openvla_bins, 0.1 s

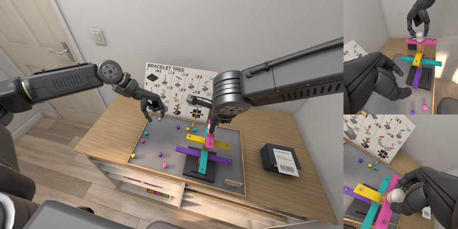R 135 41 460, -8 78 62, 45 -53 72, 27, tips 12 18 105, 21 57 105, 4 58 104, -9 35 47, -18 35 43. L -57 9 500, 22 92 34, -91 32 -28, 17, tips 13 -19 105, 13 -61 106, 5 -36 62, -8 -34 56, -18 -33 50. Base. Camera 674, 0 -67 -74

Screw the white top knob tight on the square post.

128 128 128 128 113 111 91 128 127 128 128 129 128 128 129 128 128 128 128 128 128 128 128 128 128 128 128 128 55 128 128 128 128 128 128 128 128 128 128 128 128 128 128 128 128 128 128
